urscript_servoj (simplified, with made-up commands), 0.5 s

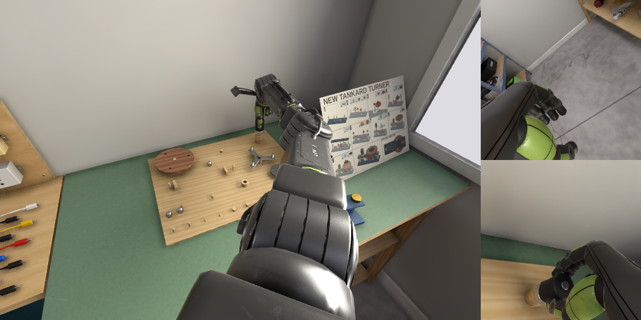R joints 2 76 18 37 51 -56 24, 257 -877 101, -1 0 -100, 27 -96 0, 27, tips 15 25 124, 25 67 125, 7 68 125, -10 40 59, -21 40 53. L joints -47 59 93 132 68 -109 41, 222 531 285, 1 1 -100, -71 -71 -1, 41, tips 15 -19 124, 21 -75 125, 4 -75 125, -13 -75 121, -28 -76 109. Torso joints 464. Base. Head -70 40. Camera 49 -81 593, 26 -72 -64, -94 -34 0
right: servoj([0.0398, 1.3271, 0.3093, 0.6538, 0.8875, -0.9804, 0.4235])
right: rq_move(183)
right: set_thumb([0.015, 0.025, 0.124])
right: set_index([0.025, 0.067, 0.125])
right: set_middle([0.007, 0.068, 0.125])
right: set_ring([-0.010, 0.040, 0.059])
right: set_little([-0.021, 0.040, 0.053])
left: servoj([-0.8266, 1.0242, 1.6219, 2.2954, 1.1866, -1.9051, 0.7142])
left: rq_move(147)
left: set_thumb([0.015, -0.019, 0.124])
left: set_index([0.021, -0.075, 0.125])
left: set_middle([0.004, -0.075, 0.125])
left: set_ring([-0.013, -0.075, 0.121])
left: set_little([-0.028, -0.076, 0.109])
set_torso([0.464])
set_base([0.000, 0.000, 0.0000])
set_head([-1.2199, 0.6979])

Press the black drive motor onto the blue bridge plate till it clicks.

right: servoj([-0.1685, 1.3651, 0.6205, 0.7907, 0.8411, -1.1356, 0.4291])
right: rq_move(222)
right: set_thumb([0.019, 0.064, 0.107])
right: set_index([0.021, 0.046, 0.118])
right: set_middle([0.006, 0.048, 0.116])
right: set_ring([-0.010, 0.042, 0.056])
right: set_little([-0.021, 0.042, 0.051])
left: servoj([-0.8267, 1.0233, 1.6217, 2.2945, 1.1862, -1.9042, 0.7128])
left: rq_move(148)
left: set_ring([-0.012, -0.075, 0.121])
left: set_little([-0.028, -0.077, 0.109])
